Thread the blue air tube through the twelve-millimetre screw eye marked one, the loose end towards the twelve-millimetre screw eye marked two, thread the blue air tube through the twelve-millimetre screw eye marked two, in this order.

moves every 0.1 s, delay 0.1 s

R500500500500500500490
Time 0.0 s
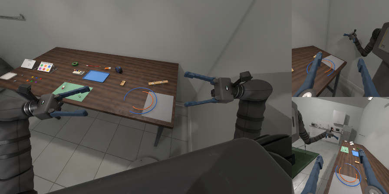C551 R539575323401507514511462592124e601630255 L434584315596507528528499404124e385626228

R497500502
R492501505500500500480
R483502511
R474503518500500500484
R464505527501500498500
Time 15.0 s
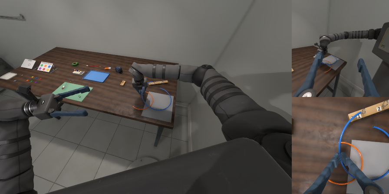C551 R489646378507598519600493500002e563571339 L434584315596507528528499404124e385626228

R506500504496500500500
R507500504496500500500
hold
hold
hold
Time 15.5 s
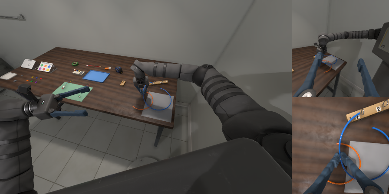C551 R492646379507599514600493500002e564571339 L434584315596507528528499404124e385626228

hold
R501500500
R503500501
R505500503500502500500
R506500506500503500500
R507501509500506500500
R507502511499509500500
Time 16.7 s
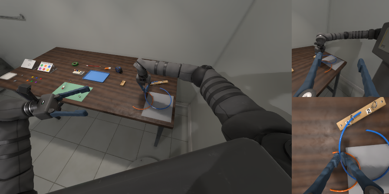C551 R497649388509599512598493479002e563572339 L434584315596507528528499404124e385626228

R510505517503512499500
R509502515502510499500
R507501511502507500500
R504500506501504500500
hold
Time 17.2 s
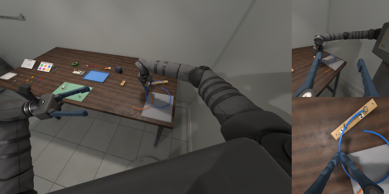C551 R500650393512598513594493466002e561573339 L434584315596507528528499404124e385626228

R500500501
hold
hold
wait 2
R500499501499501500500
R500499501497501501500
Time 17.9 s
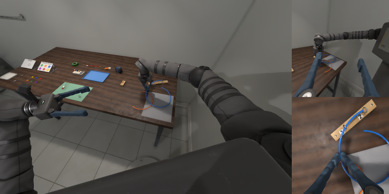C551 R501650394512598513593493465002e561573339 L434584315596507528528499404124e385626228

R501498502496501501500
R501499502496501502500
hold
hold
R500500500
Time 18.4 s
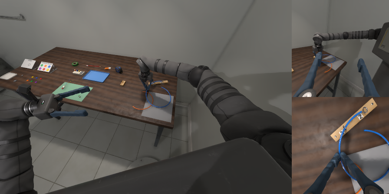C551 R501649394510599509593493464001e560572339 L434584315596507528528499404124e385626228

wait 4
R501500502500501499500
R501500503501503499500
R501499506501506499500
R502499508501509500500
R504499510500511501500
R506499512500512502500
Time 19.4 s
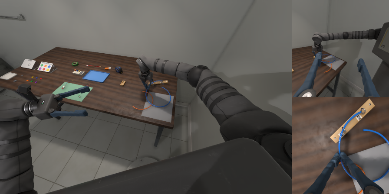C551 R505651397511599508590493458001e562574340 L439586316595507529529499404124e390627228

R509499515500515502500
R511498518500517503500
R513497519500519504500
R514497519500519505500
R514498518501519505500
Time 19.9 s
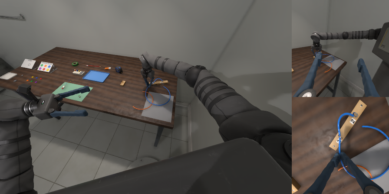C551 R505648403509600505578496437001e556572339 L434584315596507528528499404124e385626228

R514499516501518504500
R512499513501515502500
R509499509500512501500
R505499506
hold
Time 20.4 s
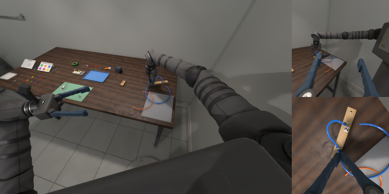C551 R514649409505600504562500421001e560574340 L439586316595507529529499404124e390627228

hold
hold
hold
R500500500
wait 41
R498500498500498500500
R495500495500494500500
R491501491500489499500
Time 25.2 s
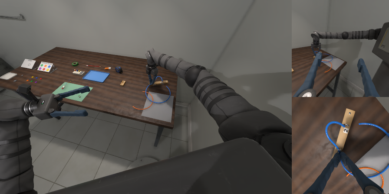C551 R510648408505600504561500421001e556572339 L434584315596507528528499404124e385626228

R488501487500485498500
R486502485500483496500
R486502484500481496500
R487502483500481495500
R489502482500481495500
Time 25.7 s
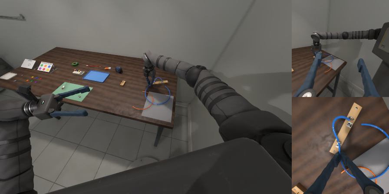C551 R509650404508599506578497438001e561574340 L439586316595507529529499404124e390627228

R490502482501481496500
R491502482501482497500
R493501486501485498500
R495501489500489499500
R498500494500493500500
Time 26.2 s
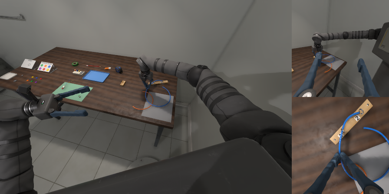C551 R505651397512599510592493460001e564573341 L439586316595507529529499404124e390627228

hold
hold
hold
hold
hold
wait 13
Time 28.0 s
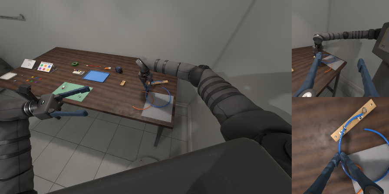C551 R501649394511599510593493464001e560572339 L434584315596507528528499404124e385626228

hold
R501501500500499500500
R502501499501497499500
R504502498502494499500
R506502498502492499500
R506502498502492499500
R505502499501494500500e509504498
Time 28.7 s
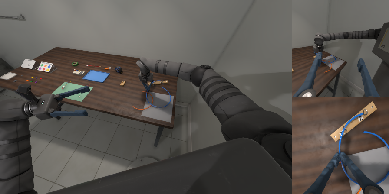C551 R502650394511598514595493471001e563572339 L434584315596507528528499404124e385626228

R502501499501496500500
hold
hold
hold
R501499501499502500500
R501498502498505501500
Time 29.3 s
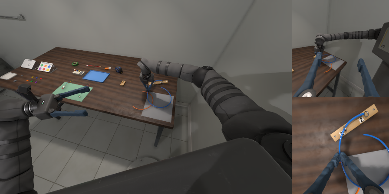C551 R503650394511598515596493474000e564573338 L434584315596507528528499404124e385626228

R500497504497508501500
R500497506497510501500
R500498507498512501500
R501499509499513501500
R502500510500515501500
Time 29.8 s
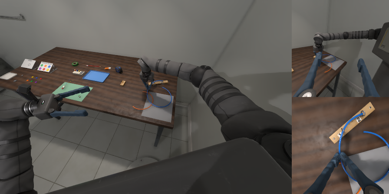C551 R503649396511599510592493462000e561572339 L434584315596507528528499404124e385626228

R502500511500515501500
R502499510500513502500
R502499509500510502500
R501499505500506501500
hold
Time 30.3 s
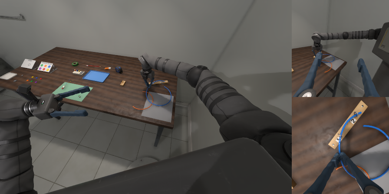C551 R504649400510599507583495445000e557572339 L434584315596507528528499404124e385626228

hold
hold
hold
R502500503500503501500
R504500507500507502500
R506500512501513503500
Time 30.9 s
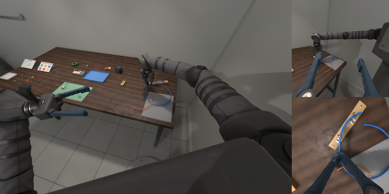C551 R504648401510599507582496442000e557572339 L434584315596507528528499404124e385626228

R508499515501518504500
R511499516501521503500
R513499516500521503500
R512499513500518502500
R509499510500513501500
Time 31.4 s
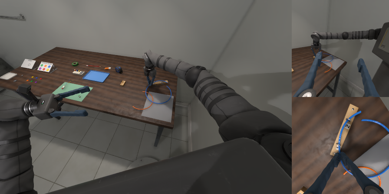C551 R512650408507600505564499423000e560574340 L439586316595507529529499404124e390627228

R505500505500508500500
R502500502
hold
hold
hold
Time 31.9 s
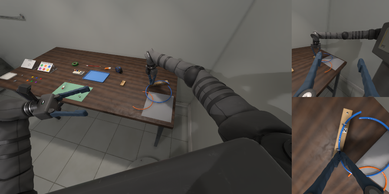C551 R510648409507600504555499417000e554572339 L434584315596507528528499404124e385626228

hold
R500500500500500500540
hold
hold
hold
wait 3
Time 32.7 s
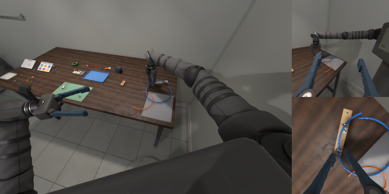C551 R510648409507600504556499417040e554572339 L434584315596507528528499404124e385626228

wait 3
R500499500
R500496500
R500491500
R500483499501500501500
R500476496503500502500
R501471491506500503500
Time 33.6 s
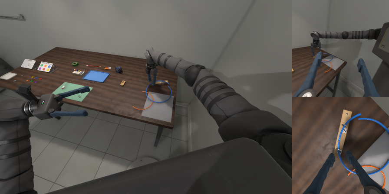C551 R510644409506600505556500417040e557570339 L434584315596507528528499404124e385626228

R503468486509499505500
R505467481513499507500
R507467478515499508500e563505486
R507469477516499509500
R507472478514499508500
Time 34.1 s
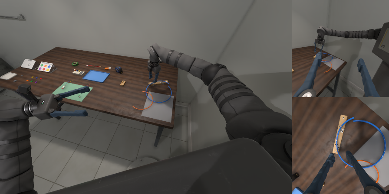C551 R512630402498597522556520419040e582570335 L434584315596507528528499404124e385626228

R505478483511500507500
R503485488507500505500
R501492494504500503500
hold
hold
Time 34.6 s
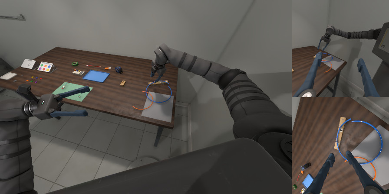C551 R514623396490593536554535423040e592571331 L434584315596507528528499404124e385626228

hold
hold
hold
hold
hold
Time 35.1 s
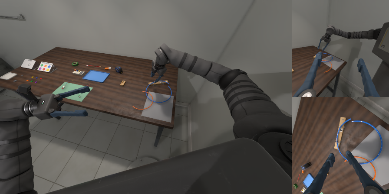C551 R514623396490593536554535423040e592571331 L434584315596507528528499404124e385626228

hold
hold
hold
hold
hold
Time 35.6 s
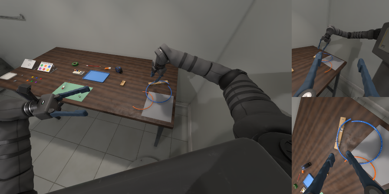C551 R514623396490593536554535423040e592571331 L434584315596507528528499404124e385626228

done
